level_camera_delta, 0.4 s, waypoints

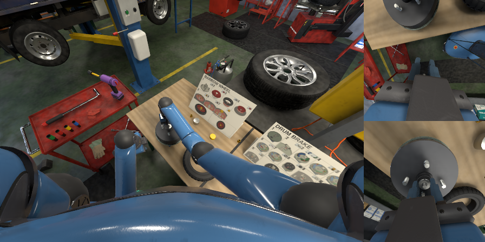R -84 757 438, 1 100 -1, 97 0 23, 31. L -209 673 262, 2 97 25, 33 23 -91, 23. Base. Camera 892, 0 85 53, 100 0 0

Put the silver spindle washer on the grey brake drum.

R500508500500500500490 L500500500 B500500500
